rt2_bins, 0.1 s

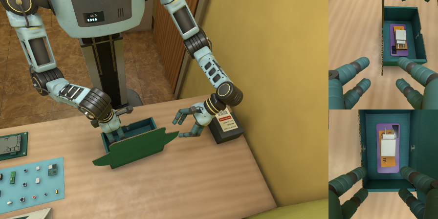R 439 -82 169, 1 19 -98, 100 -2 1, 47, tips 19 -32 130, 19 32 131, -19 32 131, -19 -32 131. L 534 145 201, -3 -64 -77, -100 2 2, 39, tips 19 28 131, 19 -28 131, -19 -27 131, -19 28 132. Base. Camera 791 -126 915, -43 29 -86, 40 91 11

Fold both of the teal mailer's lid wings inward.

0 129 112 137 140 128 128 146 128 128 128 128 128 128 128 128 128 128 128 128 128 128 128 128 128 128 164 128 128 128 128 128 128 128 128 128 128 128 128 128 128 128
